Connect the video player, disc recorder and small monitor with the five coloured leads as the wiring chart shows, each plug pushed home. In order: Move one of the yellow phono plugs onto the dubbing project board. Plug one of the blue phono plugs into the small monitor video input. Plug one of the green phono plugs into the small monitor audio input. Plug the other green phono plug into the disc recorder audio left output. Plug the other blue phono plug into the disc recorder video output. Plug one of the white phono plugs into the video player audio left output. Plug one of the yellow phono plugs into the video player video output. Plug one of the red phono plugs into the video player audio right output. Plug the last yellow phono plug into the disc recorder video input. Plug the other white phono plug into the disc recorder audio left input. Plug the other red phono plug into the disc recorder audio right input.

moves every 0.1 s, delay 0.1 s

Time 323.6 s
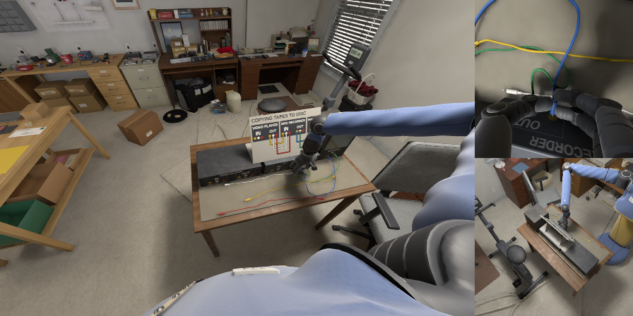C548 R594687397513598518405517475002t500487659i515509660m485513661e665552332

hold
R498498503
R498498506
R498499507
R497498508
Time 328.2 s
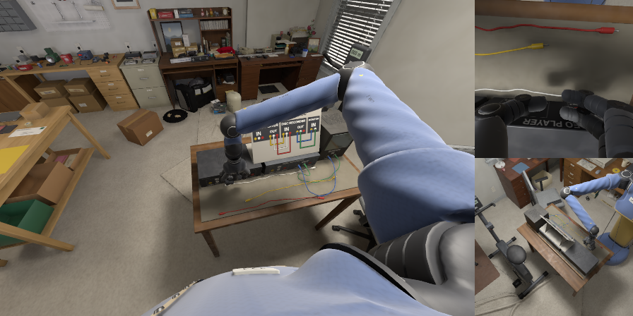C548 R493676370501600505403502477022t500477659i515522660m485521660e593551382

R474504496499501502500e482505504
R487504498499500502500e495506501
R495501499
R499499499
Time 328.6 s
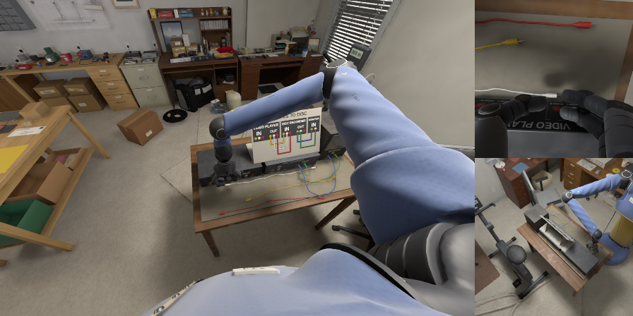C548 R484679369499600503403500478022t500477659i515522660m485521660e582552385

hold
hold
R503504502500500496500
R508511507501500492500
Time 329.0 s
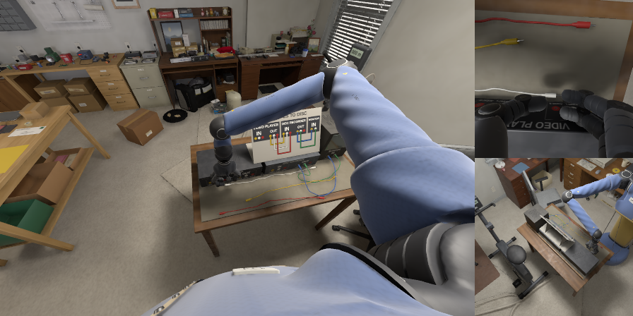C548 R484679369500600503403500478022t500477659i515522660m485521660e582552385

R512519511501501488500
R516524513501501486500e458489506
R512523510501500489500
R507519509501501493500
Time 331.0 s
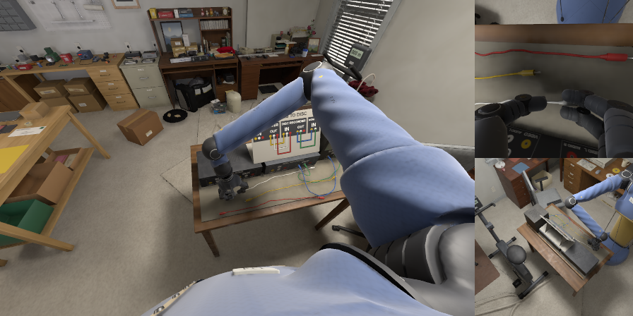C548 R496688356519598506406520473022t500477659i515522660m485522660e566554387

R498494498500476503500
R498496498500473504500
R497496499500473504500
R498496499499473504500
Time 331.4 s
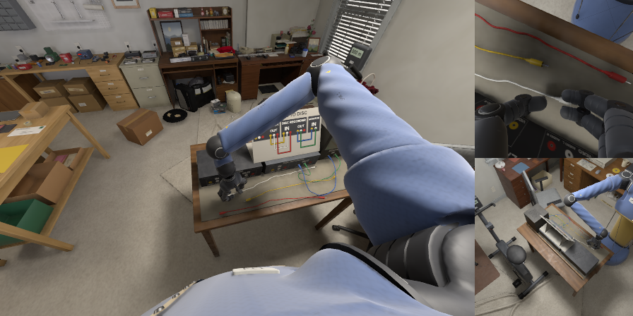C548 R494685356510599512421515440022t500477659i515522660m485522660e570550386

R497496499499472505500
R498496499498472505500
R498497499498473504500e528496495
R497497499497473504500
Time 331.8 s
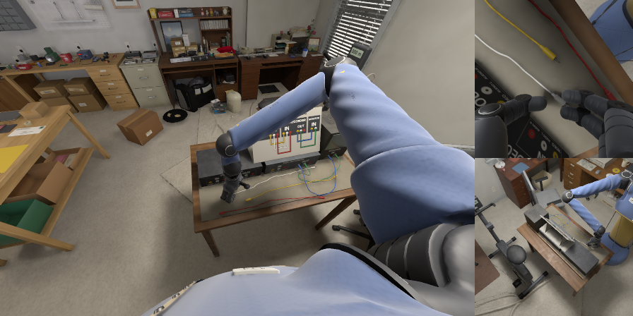C548 R493684356499599511453510412022t500477659i515522660m485522660e581550385

R496496499497472504500
R498497499497472503500
R498496500496473503500e521496495
R497497500496474503500
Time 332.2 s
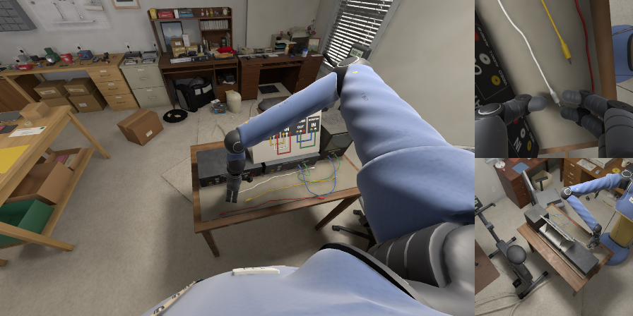C548 R492684356491599505494504400022t500477659i515522660m485522660e590549383

R497497500497479502500
R498497499498487501500
R498498498499494500500
R499499499500498500500
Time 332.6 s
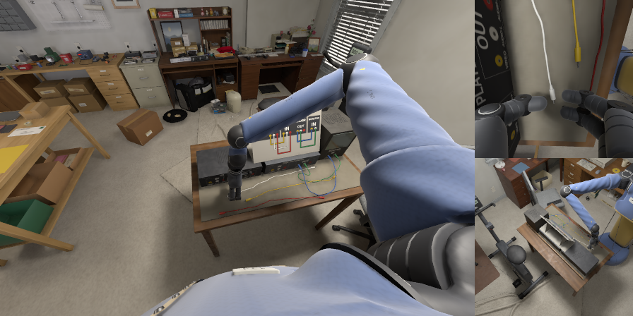C548 R491682356488599498521500402022t500477659i515522660m485522660e594547382

hold
hold
R500505500500496500500
R500512501500491500500
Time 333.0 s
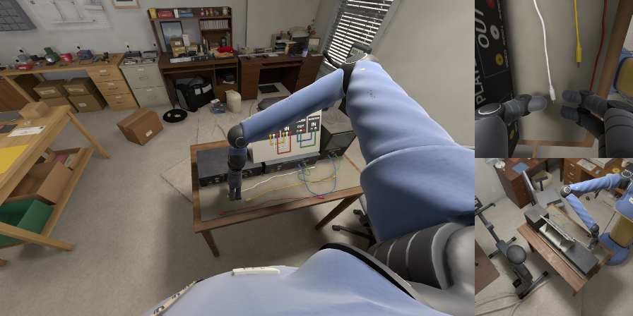C548 R491682356488599498523500403022t500477659i515522660m485522660e594547382

R500517502500488500500
R500520502500487500500e500511501
R500518501500492501500e499511499
R499513500
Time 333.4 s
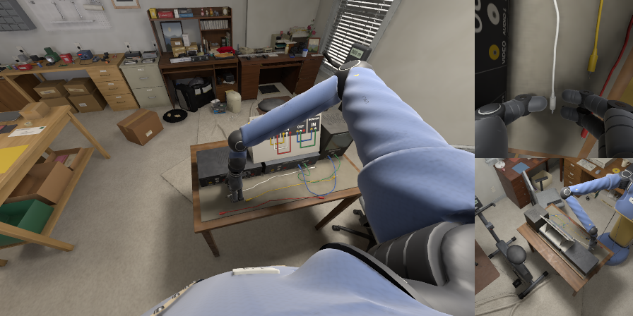C548 R491691357489599495539500408022t500477659i515522660m485522660e593552382

R500509498500500500500
R500505499
hold
hold
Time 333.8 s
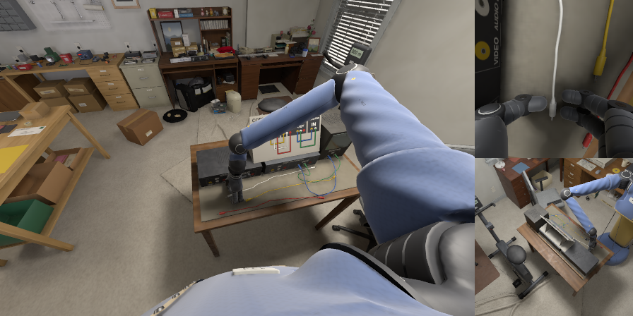C548 R491694357489599495540500408022t500477659i515521659m485522660e592554382

R499499499t500504500i500498502m500496500
R498497499t500505500i500497502m500495500
Ri500496501m500495500
Rt500503500i500495500m500495500
Rt500503500i500495500m500495500
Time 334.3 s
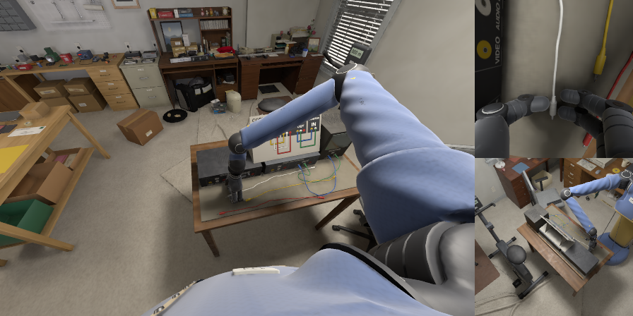C548 R491694357489599495540500408014t500482658i515519660m485517660e592554382

R499498500t500503500i500495500m500495500
Rt500503500i500495500m500495500
Rt500504500i500495500m500495500
Rt500499500i500495500m500500499
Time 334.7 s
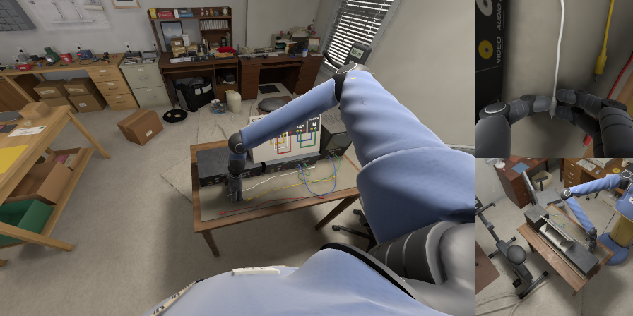C548 R491694358489599495540500408005t500485659i515513660m485512661e592554382

Rt500500499i500498500m500498499
Rt500502498i500499499m500496498
Rt500504498i500499498m500495498
Ri500499499
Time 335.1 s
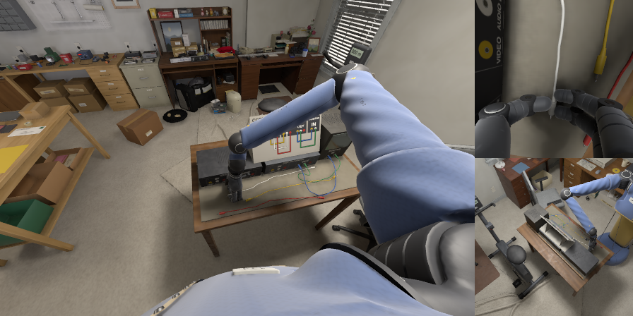C548 R491694358489599495540500408003t500485659i515509660m485511661e592554382

Rt500505498i500498499
R500497498t500510494i500494496m500491495
R500495498t500515491i500489494m500486492
R499491499t500516489i500489493m500485491
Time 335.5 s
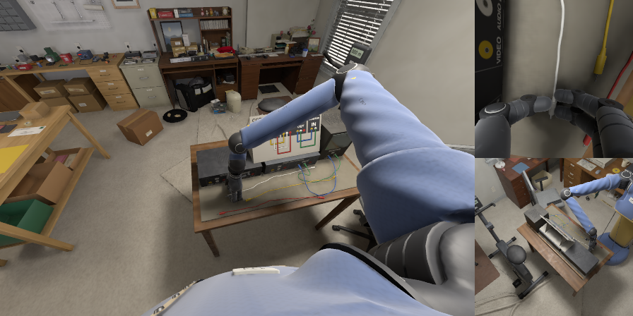C548 R491693357489599495540500408003t500485659i515509659m485512661e592553382

R498486499t500516490
R495480496500501500500t500515491i500490494m500486492
R490476494500502500500t500512493i500492496m500488494
R477476491500502499500
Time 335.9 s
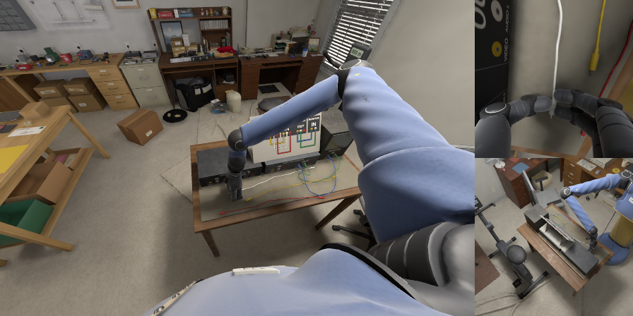C548 R490688357488599495539500408002t500486659i515509659m485512661e593550382

R464478488500502499500
R454480486500502499500
R451482485500503499500e449488509
R450482485e448487506
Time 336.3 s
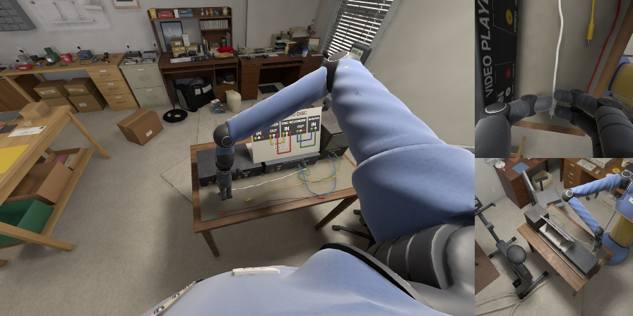C548 R476678352489599495536500407002t500486659i515509660m485512661e578546385

R452482485500502500500t500513492i500491495m500487493e452492503
R464484483500505500500t500515491i500490494m500486492e464497501
R478483485501509500500t500512492i500492495m500488493e477495500
R503489485500516501500t500514491i500491494m500486492e504498500
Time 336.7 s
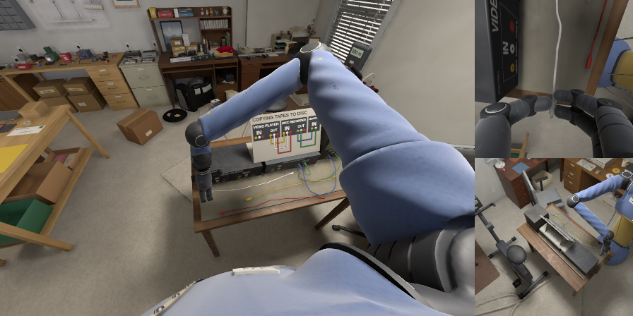C548 R457671346489599496531500405002t500486659i515509660m485512661e557541387

R529494486500522500500t500516490i500489493m500485491
R544497490500526500500t500517489i500488493m500484491
R550501493500528500500
R550505502500528500500e549506494
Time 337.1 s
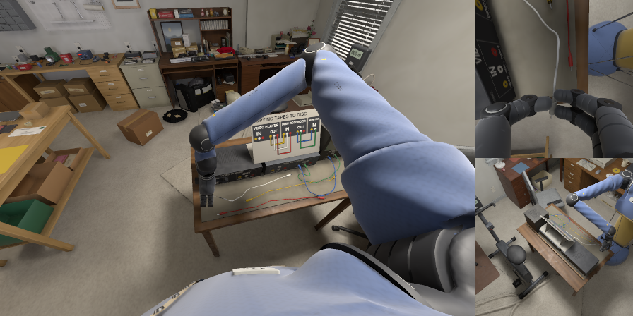C548 R467669341488599500499500400002t500486659i515509660m485512661e565542387

R548510510499528499500m500483491e552507492
R548513517499528499500e554509490
R548514520500527499500
R548516521500528499500
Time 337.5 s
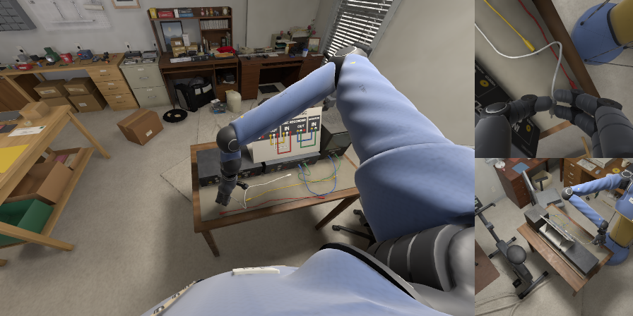C548 R488672345489599504457499410002t500486659i515508660m485512662e587544383

R544515522500528499500
R536514523500528499500e539507486
R527514524500528499500e527507488
R518513526500527499500e517506492
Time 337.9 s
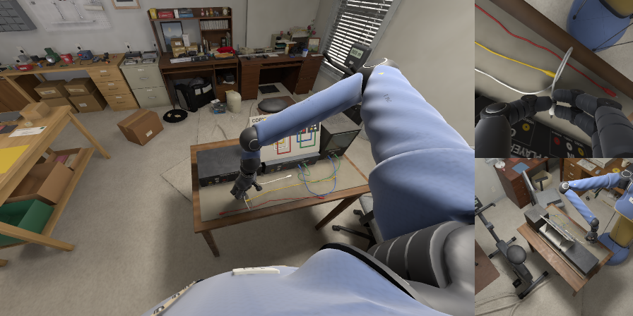C548 R507680356492599507422499437002t500486659i515508660m485512662e608549377

R511511525501524499500
R507508519501518499500
R504504511501512500500
R502501504501506500500t500516490m500484491
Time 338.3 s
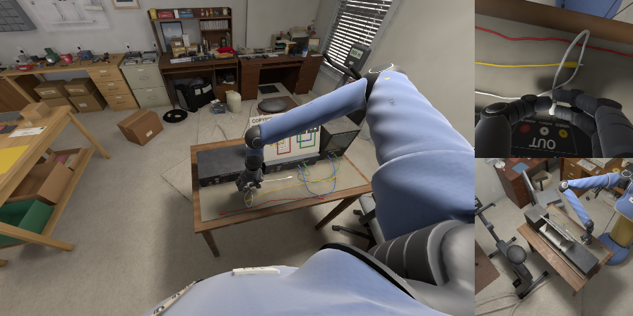C548 R514686367496600509405499469002t500486659i515508660m485512662e612552375

R500499500t500513492i500491495m500487493
hold
hold
hold
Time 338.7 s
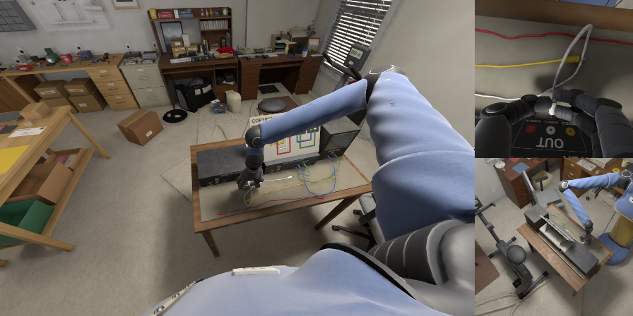C548 R515687368497599510404499474002t500486660i515508660m485512662e613552374

R498500505503499500500
R496501511505498500500
R495500512504498500500
R496499511
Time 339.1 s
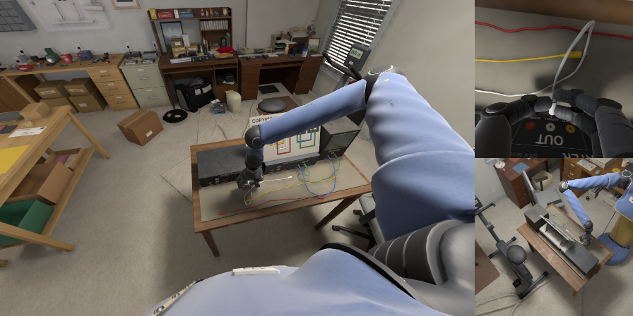C548 R514687371497599514404500472002t500486660i515508660m485512662e612553375

R497499508
R498499505
R498499504
R498499505
